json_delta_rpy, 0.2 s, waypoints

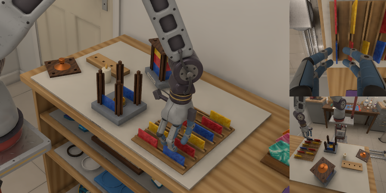R 592 -307 950, -1 1 -100, 100 0 -1, 25, tips 18 -20 147, 18 20 147, -18 21 147, -18 -20 146. Camera -44 -733 1624, 62 54 -57, 68 -73 5

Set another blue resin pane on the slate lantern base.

{"arm": {"position": {"x": -2.8, "y": -8.1, "z": -12.6}, "rotation": {"roll": -0.2, "pitch": -0.1, "yaw": -0.4}, "thumb": {"thumb_x": 0.0, "thumb_y": -0.3, "thumb_z": 0.0}, "index": {"index_x": 0.0, "index_y": -0.1, "index_z": 0.0}, "middle": {"middle_x": 0.0, "middle_y": 0.2, "middle_z": -0.5}, "ring": {"ring_x": 0.0, "ring_y": -0.1, "ring_z": 0.0}}}
